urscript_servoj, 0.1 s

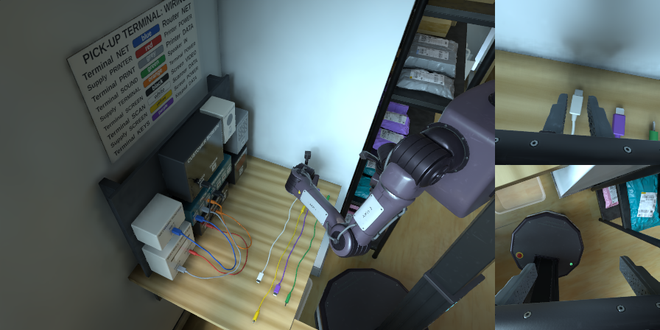R joints -5 14 -53 115 -7 -108 40, 263 -21 109, 2 -17 -99, 35 -92 16, 110. L joints 0 22 -10 87 -50 -34 14, 486 154 33, 37 -44 -82, -76 -65 0, 26. Torso joints 914. Base. Camera -182 835 1110, 59 -35 -73, -51 -86 0
servoj([-0.0842, 0.2504, -0.9261, 2.0085, -0.1141, -1.8800, 0.6900]) # right
rq_move(0) # right
servoj([-0.0004, 0.3836, -0.1722, 1.5100, -0.8776, -0.5991, 0.2378]) # left
rq_move(195) # left
set_torso([0.914])
set_base([0.000, 0.000, 0.0000])

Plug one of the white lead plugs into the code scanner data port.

servoj([0.0069, 0.3799, -0.1834, 1.4736, -0.8547, -0.5815, 0.2112]) # left
set_base([0.000, 0.000, -0.0005])
